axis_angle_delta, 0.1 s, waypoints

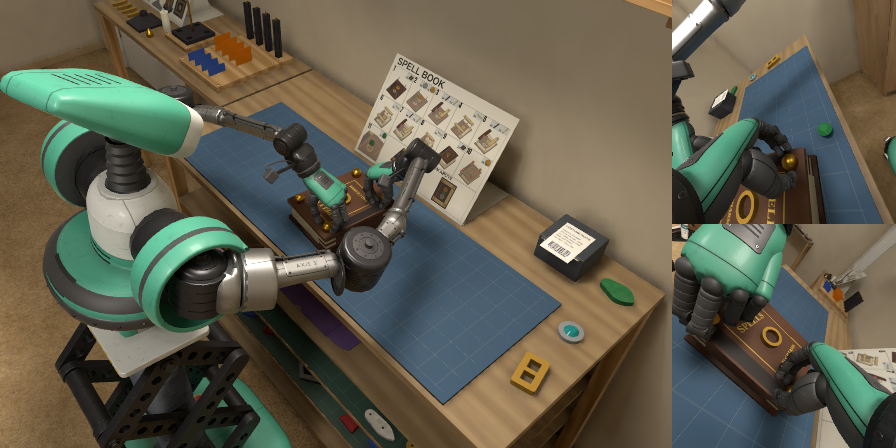R 589 -71 86, 0 0 -100, -8 100 0, 12, tips 15 33 124, 24 60 125, 7 60 125, -10 40 66, -21 39 59. L 439 -54 92, 1 1 -100, -31 95 1, 29, tips 15 -24 124, 24 -69 125, 6 -69 125, -10 -41 61, -21 -39 56. Base. Camera -193 -859 1081, 46 56 -70, 77 -63 0

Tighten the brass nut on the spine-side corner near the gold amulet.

right position: 0.0 -0.1 -0.8; rotation: 0.10 0.86 -0.50 0.3; gripper: 1.4; thumb: 0.2 -0.3 0.1; index: 0.0 0.0 0.0; middle: -0.1 0.0 0.1; ring: 0.0 0.0 -0.1; little: 0.0 0.0 -0.1
left position: 0.0 0.0 -0.1; rotation: 0.00 0.00 1.00 24.5; gripper: 2.7; thumb: -0.1 0.1 0.0; index: 0.0 -0.1 0.0; middle: 0.0 0.0 0.0; ring: 0.0 0.2 0.4; little: 0.0 -0.1 0.2
base: 0.0 0.0 0.0
